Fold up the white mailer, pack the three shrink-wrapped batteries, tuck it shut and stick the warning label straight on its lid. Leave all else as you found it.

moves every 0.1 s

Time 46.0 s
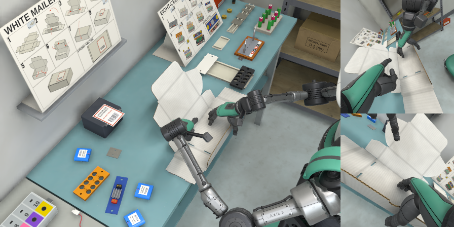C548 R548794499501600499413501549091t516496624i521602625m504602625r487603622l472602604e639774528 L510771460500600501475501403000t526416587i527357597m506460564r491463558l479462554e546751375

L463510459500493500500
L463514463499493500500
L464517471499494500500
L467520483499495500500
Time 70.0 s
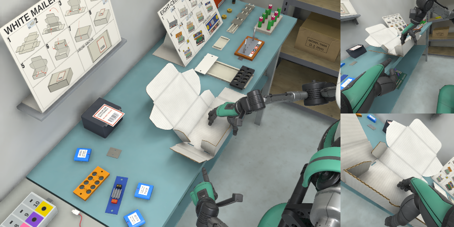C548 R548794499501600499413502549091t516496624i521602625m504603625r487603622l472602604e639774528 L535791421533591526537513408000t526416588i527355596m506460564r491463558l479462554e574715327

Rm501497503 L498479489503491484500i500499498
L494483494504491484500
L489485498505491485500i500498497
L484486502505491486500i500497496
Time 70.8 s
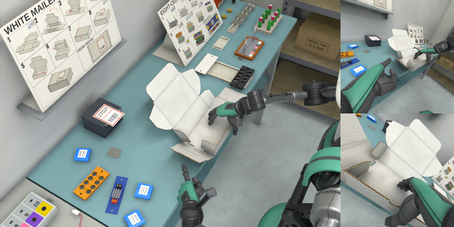C548 R548794499501600500413501549091t516496624i521602625m504602626r487603622l472602604e639774528 L525776422557565550564503423000t526416588i527355595m506460564r491463558l479462554e572718328

L465492521507489488500
L471495519506491490500
L484498511
L495500504501498499500
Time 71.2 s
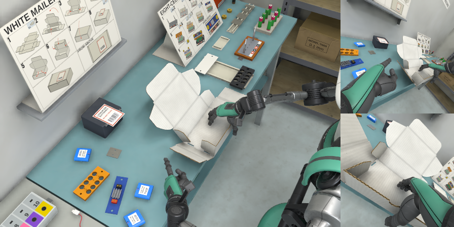C548 R548794499501600499413501549091t516496624i521602625m504602625r487603622l472602604e639774528 L515773429559553561572500431000t526416588i527355595m506460564r491463558l479462554e566727332

hold
Li500499499
hold
Lt500500499
Rm500497501 Lt499508511i497506508m500500501
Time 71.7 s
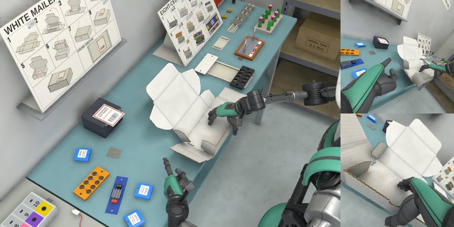C548 R548794499501600499413501549091t516496624i521602625m504602625r487603622l472602604e639774528 L515773429558553562573500431000t526416587i527354594m506460564r491463558l479462554e567727332

Lt494533531i493520519m500499504r500500501l500500501
Lt491565539i490533526m501499505r500498505
Lt491576527i491533521m501497508r500499505l500499504
Lt494565508m501498506r499497506
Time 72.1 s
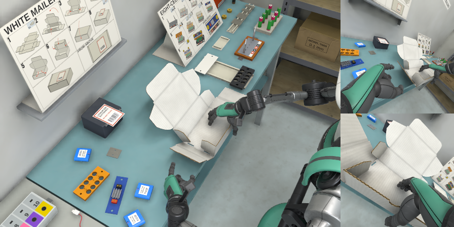C548 R548794499502600499413502549091t516496624i521602625m504603625r487603622l472602604e639774528 L515773429558553562573500431036t519472627i517384619m506459569r491462562l479462556e567727332

Rm500497502 Lt497540496m500498505l500500502
Ll500500501
Lt499508498i500501501l500500501
hold
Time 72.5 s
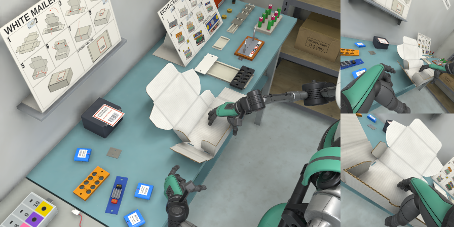C548 R548794499502600499413502549091t516496624i521602625m504603625r487603622l472602604e639774528 L515773429558553562573500431071t516511623i515394623m506457574r490460566l478462559e567727332

hold
hold
Rm500497503
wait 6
Rm501497501
hold
hold
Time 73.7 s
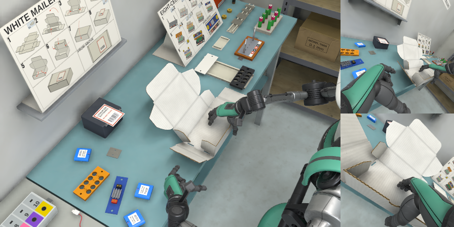C548 R548794499501600499413501549091t517496624i521602625m504602625r487603622l472602604e639774528 L515773429558553562573500431072t515512623i515394624m506457574r490460566l478461559e567727332

hold
Rm500497502
hold
hold
hold
hold
hold
hold
hold
hold
hold
hold
hold
hold
hold
Rm500496502
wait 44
Rt499500500
hold
hold
hold
hold
hold
hold
hold
hold
hold
hold
hold
hold
hold
hold
Rt501500500
hold
hold
hold
hold
hold
Rt499501500 L486508513504496497500
L474515525507492493500
L470518531509491492500
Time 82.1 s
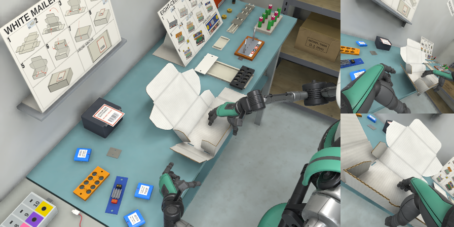C548 R548794499501600499413501549091t516496624i521602625m504603625r487603622l472602604e639774528 L508776436557545569577500437072t515512623i515394624m506457574r490460566l478461559e563733336

L471515533508491494500
L473513535507492495500e488537528
L473511536506493496500e491539532
L474511536506494496500e492538536
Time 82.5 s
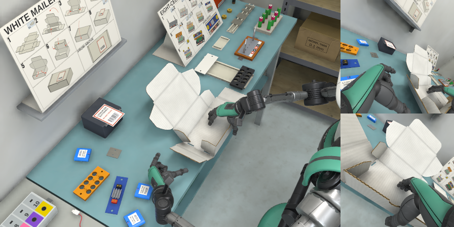C548 R548794499501600499413501549091t516497624i521602625m504602625r487603622l472602604e639774528 L497781450552533579583500445072t515512623i515394624m506457574r490460566l478461559e558748348

L475510537505494497500
L476509539504495497500
L478506538503496498500
L487503525502497499500
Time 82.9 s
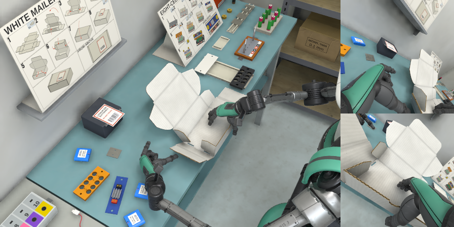C548 R548794499501600499413501549090t516497624i521602625m504602625r487603622l472602604e639774528 L488783466549526583586500449072t515512623i515394624m506457574r490460566l478461559e554758364

hold
L498501501
hold
hold
hold
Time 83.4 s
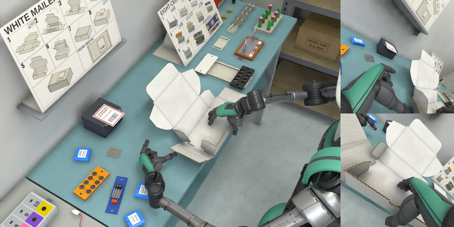C548 R548794499501600499413501549091t516497624i521602625m504602625r487603622l472602604e639774528 L488783466548526584587500450072t515512623i515394624m506457574r490460566l478461559e553759366

hold
hold
hold
Rt501500500
hold
hold
hold
hold
hold
hold
hold
Rt499500500
hold
Rm501497502
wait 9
Rm500497501
hold
hold
Rm500497502
hold
hold
Rm500496502
hold
hold
hold
hold
hold
hold
Rm500496502
Rm500496503
hold
hold
hold
hold
hold
hold
hold
Rm500497501
hold
hold
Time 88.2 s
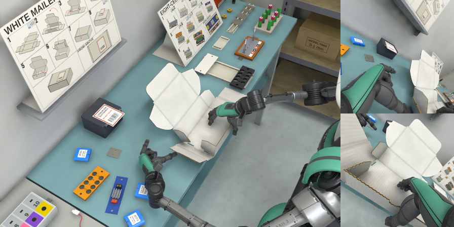C548 R548794499501600499413501549091t516496624i521602625m504602625r487603622l472602604e639774528 L488783466548526584587500450072t515512623i515394624m506457574r490460566l478461559e553759366

hold
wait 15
L500501505497500496500
Rt501500500 L502500510495500492500
L505497514493500488500
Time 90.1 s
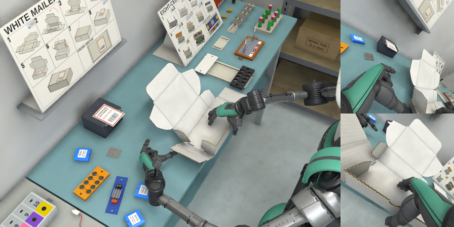C548 R548794499501600499413501549091t516496624i521602625m504602625r487603622l472602604e639774528 L489783468549526583587493450072t515512623i515394624m506457574r490460566l478461559e552757367

L507495515493500486500
L507492515493500488500
L508490516495500491500
L509489517497500495500
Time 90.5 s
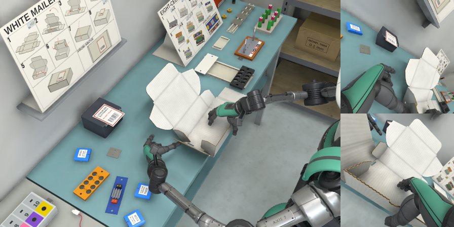C548 R548794499501600499413501549091t517497624i521602625m504602625r487603622l472602604e639774528 L492780474554525580584474452072t515512623i515394624m506457574r490460566l478461559e549752367

Rt499500500 L510490518
L509492515
L508495510500500501500
L510496503502500504500e503497490
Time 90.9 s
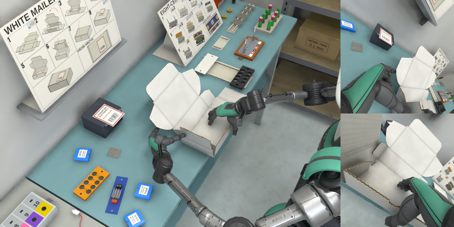C548 R548794499501600499413501549091t516496624i521602625m504602625r487603622l472602604e639774528 L497776480554525580584473452071t514511623i515394624m506457574r490460566l478461559e548750367

L515495497505500508500t501501500
L520494493507500511500
Rm501497502 L523493491507500513500
L523493490506500512500t501501499
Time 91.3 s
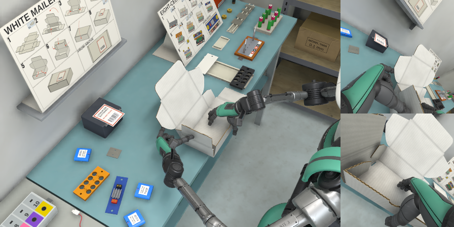C548 R548794499501600499413501549091t516496624i521602625m504602625r487603622l472602604e639774528 L503774478551526582586487451071t515512623i515394623m506457574r490460566l478461559e553751359

L522495491505500508500t501502499
L519498494503500504500
L515500496i500502501
L513501497t500501500
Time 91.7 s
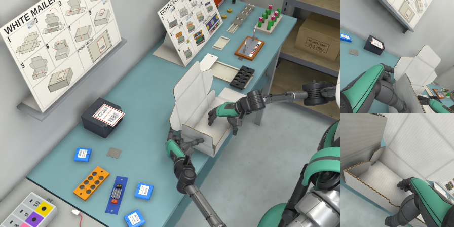C548 R548794499501600499413502549091t516496624i521602625m504602625r487603622l472602604e639774528 L512772473547526584587500451073t516513623i515392623m506457574r490460566l478461559e558752351

L512502499
L508502500i501504501
Rm500497502
hold
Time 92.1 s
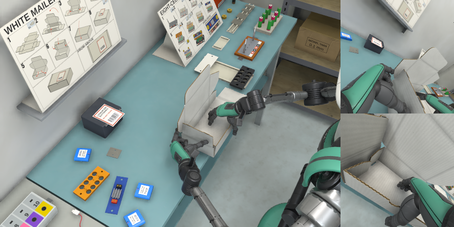C548 R548794499501600499413501549091t516496624i521602625m504602625r487603622l472602604e639774528 L516772472547526584587500451071t515512623i515397625m506457574r490460566l478461559e559751349

hold
Li501498500
Li501497499
Rm501498502 L500501503500501500500
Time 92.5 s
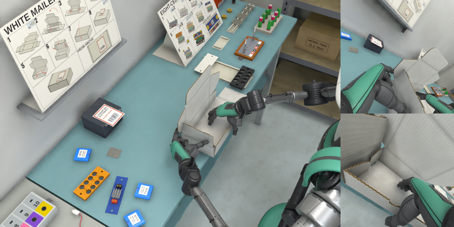C548 R548794499501600499413501549091t516496624i521602625m504602625r487603622l472602604e639774528 L516772472547526584587500451072t515512623i516395624m506457574r490460566l478461559e559751349

Lt499500500
Li500499500
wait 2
Li500502501
hold
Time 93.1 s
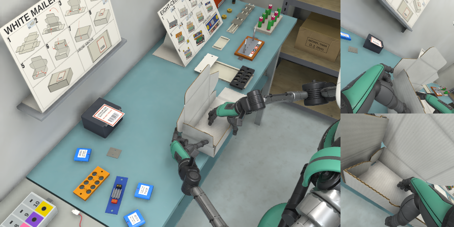C548 R548794499501600499413501549091t516496624i521602625m504602625r487603622l472602604e639774528 L516772472548526584587500451073t515512623i515392623m506457574r490460566l478461559e559752349

hold
Rt501500500 Li501503501
hold
Rm500497502
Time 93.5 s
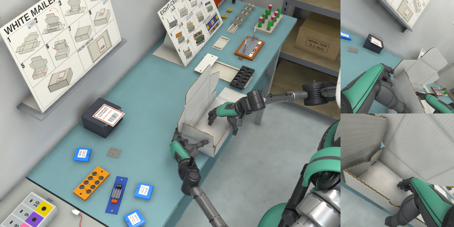C548 R548794499501600499413501549091t517497624i521602625m504602625r487603622l472602604e639774528 L516772472548526584587500451071t515513623i515396624m506457574r490460566l478461559e559752349

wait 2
Rm500498502 Lt500499500i500498499
Li500497499
hold
Rt499500500
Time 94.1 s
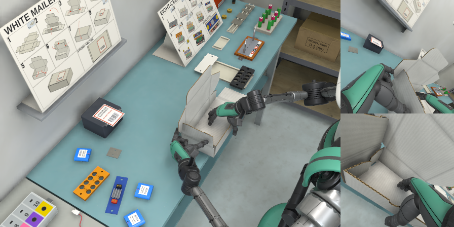C548 R548794499501600499413501549091t517497624i521602625m504602625r487603622l472602604e639774528 L516772472548526584587500451071t515512623i515395624m506457574r490460566l478461559e559752349

Li501498499
hold
hold
hold
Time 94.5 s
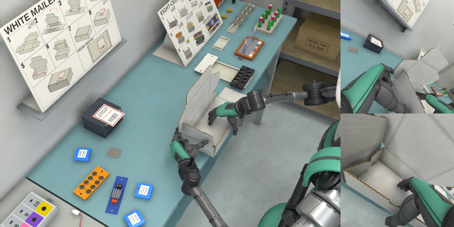C548 R548794499501600499413501549091t516496624i521602625m504602625r487603622l472602604e639774528 L516772472548526584587500451071t515512623i515396624m506457574r490460566l478461559e559752349

hold
Li500497499
hold
Lt501499500i500497499
hold
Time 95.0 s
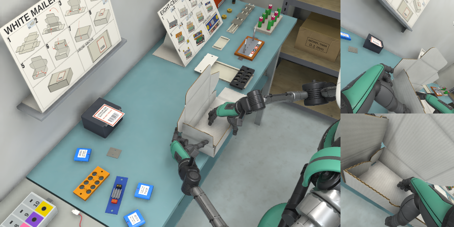C548 R548794499501600499413501549091t516496624i521602625m504603625r487603622l472602604e639774528 L516772472548526584587500451073t515512623i515393623m506457574r490460566l478461559e559752349

hold
Lt500498500
Li500501500
Lt500497501i500502501
Lt500497501
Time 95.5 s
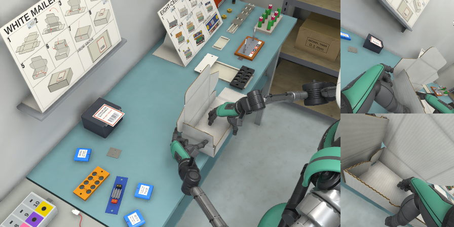C548 R548794499501600499413501549091t516496624i521602625m504603625r487603622l472602604e639774528 L516772472548526584587500450071t515511622i515393623m506457574r490460566l478461559e559752349

Lt501497501
Li500502501
Rm501497501 L499501502t501498500i500503501
L499501505
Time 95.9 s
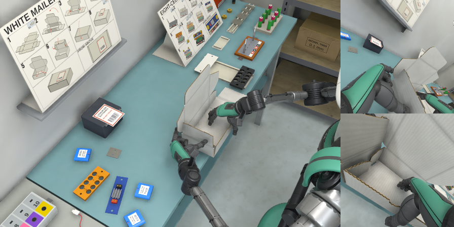C548 R548794499501600499413501549091t516496624i521602625m504603625r487603622l472602604e639774528 L516772472548526584587500450069t515509623i515393623m506457574r490460566l478461559e559752349

L500501508
L501501511
L501502513
L502503514t500499501i501499500
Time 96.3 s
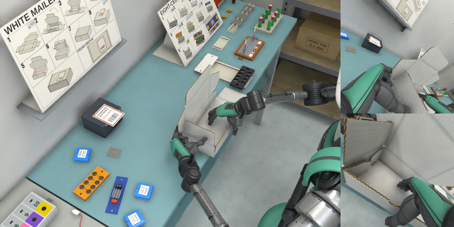C548 R548794499501600499413502549091t516496624i521602625m504603625r487603622l472602604e639774528 L516772476548526584587500451067t516508623i515397624m506457574r490460566l478461559e557752352

Rm500497502 L503505515499500499500i501498500
Rt501500500 L503509515498500496500
L503512514497500495500t500498500i501498499
L505515514497500495500t498497500i500498499m500499500e492496509
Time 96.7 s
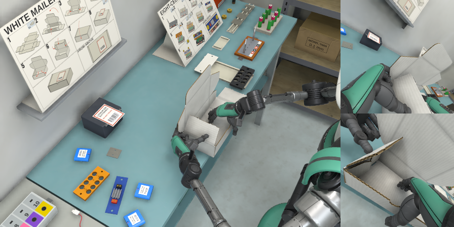C548 R548794499502600499413502549091t517497624i521602625m504603625r487603622l472602604e639774528 L517775480549525583587495451070t518512623i516396624m506457574r490460566l478461559e555752355

L506515512497500495500i500497499e493496508
L505514509497500496500
Rm501497502 L504512506t496497500i499496498
Rm501497502 L502507504499499499500
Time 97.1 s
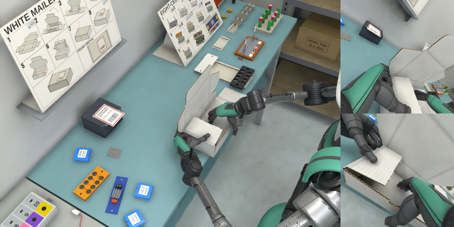C548 R548794499501600499413502549091t517496624i521602625m504603625r487603622l472602604e639774528 L519779483551525582586488450070t518509623i516394624m506456574r490460566l478461559e553752358

Rm501496503 Lt495498500
Rt499500500
Lt495498500
Lt495498500
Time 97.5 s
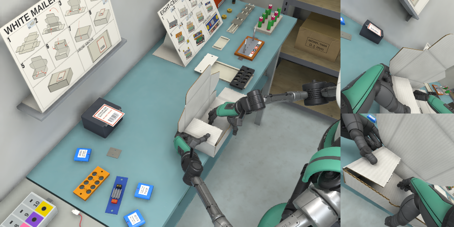C548 R548794499501600499413501549091t517496624i521602625m504602626r487603622l472602604e639774528 L519779483551525582586488451069t517510623i515396624m506456574r490460566l478461559e553751358

hold
Lt495498500i500496498
hold
Lt494498500
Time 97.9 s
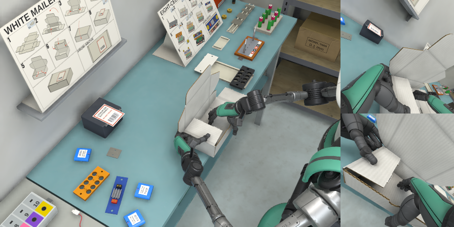C548 R548794499501600500413501549091t516496624i521602625m504602626r487603622l472602604e639774528 L519779483551525583586487451069t516509623i515395624m506456574r490460566l478461559e553751358

hold
Rm500497501
Li500496498
hold
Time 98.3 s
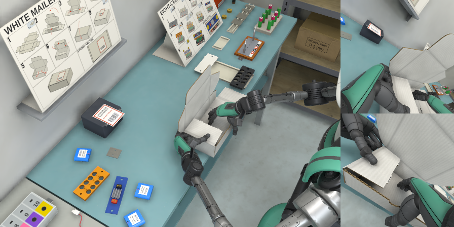C548 R548794499501600499413501549091t516496624i521602625m504602625r487603622l472602604e639774528 L519779483550525583586487451069t516509623i515395624m506456574r490460566l478461559e553751358

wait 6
Li500496498
hold
hold
Li500496498
Li500496498
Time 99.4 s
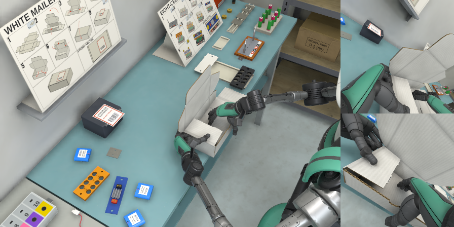C548 R548794499501600499413502549091t516496624i521602625m504603625r487603622l472602604e639774528 L519779483550525583586487451069t515509623i515394624m506456574r490460566l478461559e553751358

Li500495498
Li500495497
hold
Rm500496502
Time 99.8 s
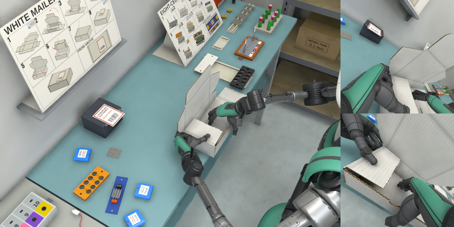C548 R548794499501600499413502549091t516496624i521602625m504603625r487603622l472602604e639774528 L519779483550525583586488451070t515509623i515392623m506456574r490460566l478461559e553751358

hold
Li500497498
L500503501i500497498
Li500497498
Rm501496502 Li500497498
Li500497498
Li500498498
hold
Lt496498500
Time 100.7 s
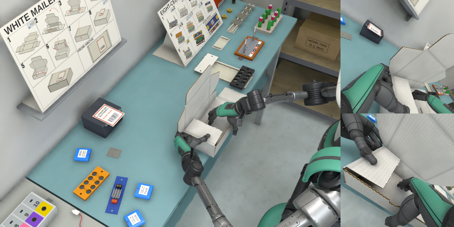C548 R548794499501600499413501549091t516496624i521602625m504603625r487603622l472602604e639774528 L519779483550525583586488451069t515509623i515393623m506456574r490460566l478461559e553751358

Li500497498
hold
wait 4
R501509500498500497500t499505502i500494500m500493501r500495500l500496502 L500504501i500496498
R502506500499500498500t499504501m500489500r500490500l500492504 L500505502
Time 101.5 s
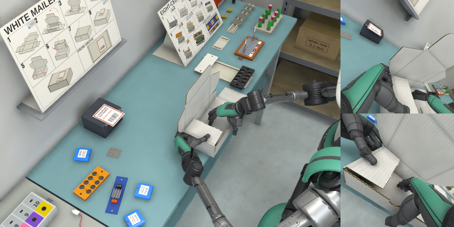C548 R548794499501600500413501550088t516498624i521598625m504603625r487600622l472600605e639774528 L519780483551525583586487451069t515509623i515393623m506456574r490460566l478461559e553751358

R503497499500500500500t499503500i500495500r500495500 L500505502
R502485498501500502500t499499500i500495500m500494500r500495500l500498501
R497466496499500501500t499499500i500499500m500500501r500497500l501498501 L500502500i500498499
R491454492497497499500t500513501i500492501m500497500r500497500 Lt497498500i500501500
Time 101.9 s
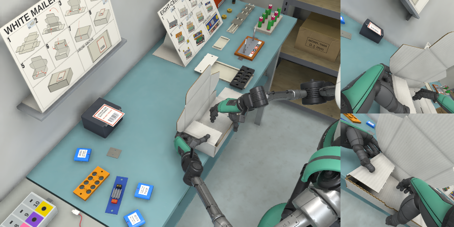C548 R548785498499600499413499549081t515498625i521594625m504595626r487593622l472595607e637773528 L519780484551525582586487451069t515509623i515394623m506456574r490460566l478461559e553752358

R482458488495491499500t501526500i500488501m500492500
R475469485494486501500t500501500i500499500m500498500
R471481484493484502500t500493499
R471491484494485502500 Li500496499
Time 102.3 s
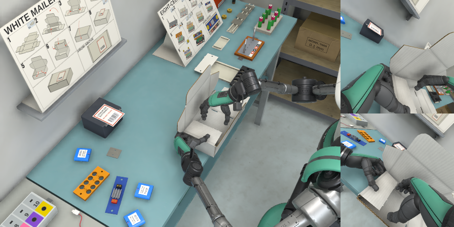C548 R537773492499600491405502531071t515505625i521591626m504592626r487593622l473594608e626768526 L519781484551525582586487451067t516509623i515397625m506456574r490460566l478461559e553752358

R477502487495488502500t500494499
R486510490496492502500 Li500496498
R494510495497496501500 Lt495499500i500498499
hold
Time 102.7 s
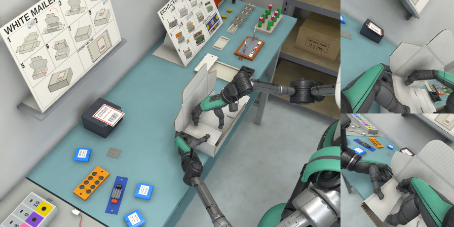C548 R532775488499599486402502521076t515501624i521592626m504592626r487593622l473594608e624768523 L519781484551525582586487451070t516509623i515393623m506456574r490460566l478461559e553752358

Li500500501
R500500500 Li500502501
Lt495498500
hold
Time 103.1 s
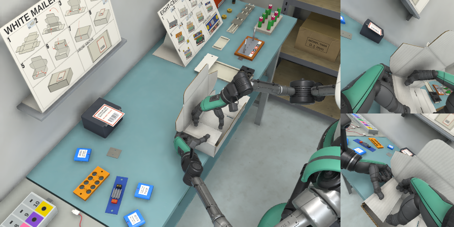C548 R532775488499599486402502521076t515501624i521592626m504592626r487593622l473594608e624768523 L519781484551525583586487451069t516509623i515394624m506456574r490460566l478461559e553752358

R501500500 Li501501500
R502499499
Lt494498500
R500500500
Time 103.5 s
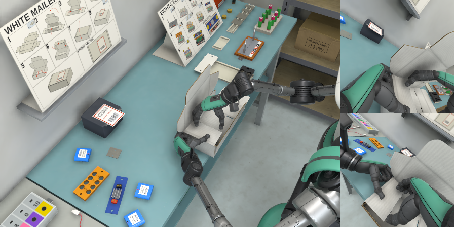C548 R532775487498599486402501521076t515501624i521592626m504592626r487593622l473594608e624768523 L519781484551525583586487451067t516509623i515398625m506456574r490460566l478461559e553752358

Li500496499
hold
Li500495498
hold
Lt494498500i500497499
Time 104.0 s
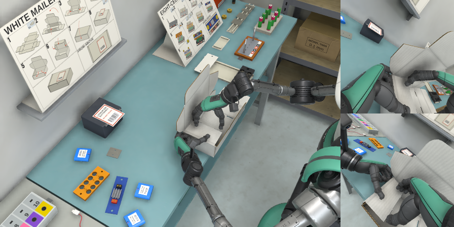C548 R532775488499599486402501521076t515501624i521592626m504592626r487593622l473594608e624768523 L519781484551525583586487451068t516509623i515395624m506456574r490460566l478461559e553752358

hold
Li500497499
hold
hold
hold
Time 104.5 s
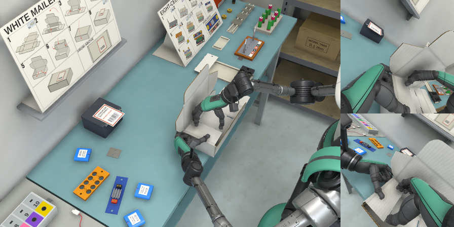C548 R532775488498599486402501521076t515501624i521592626m504592626r487593622l473594608e624768523 L519781484551525583586487451070t516509623i515392623m506456574r490460566l478461559e553752358

Li500501500
hold
Lt493498500i500502501
hold
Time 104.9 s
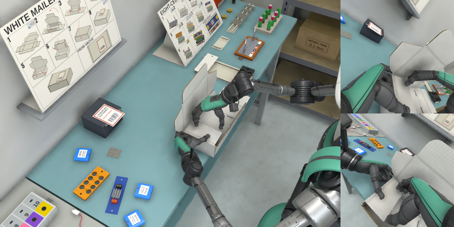C548 R532775488499599486402501521076t515501624i521592626m504592626r487593622l473594608e624768523 L519781484551525583586487451070t516509623i515393623m506456574r490460566l478461559e553752358

hold
hold
hold
Li501502501
hold
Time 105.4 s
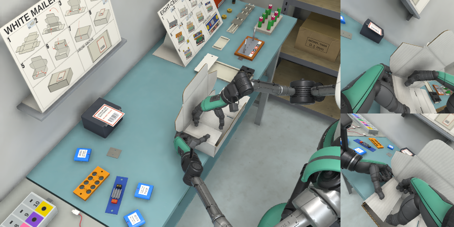C548 R532775488499599486402501521076t515501624i521592626m504592626r487593622l473594608e624768523 L519780484551525583586487451070t515509623i515393623m506456574r490460566l478461559e553752358

hold
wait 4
Lt494498500
hold
Lt494497500i500501500
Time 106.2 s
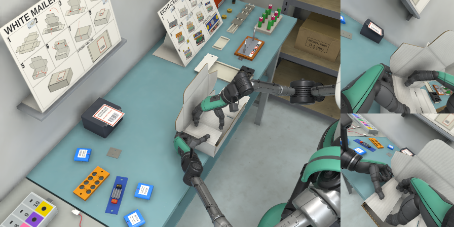C548 R532775488499599486402501521076t515501624i521592626m504592626r487593622l473594608e624768523 L519781484551525583586487451069t515510623i516394624m506456574r490460566l478461559e553752358

hold
hold
hold
Li500497499
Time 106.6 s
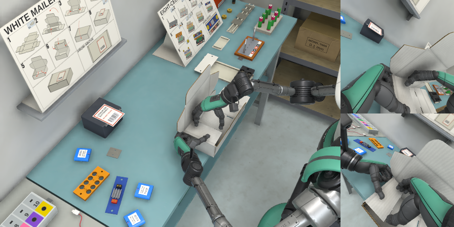C548 R532775487499599486402501521076t515501624i521592626m504592626r487593622l473594608e624768523 L519781484551525583586487451067t516509623i515398625m506456574r490460566l478461559e553752358

Li500496499
Li500495499
hold
Li500498499
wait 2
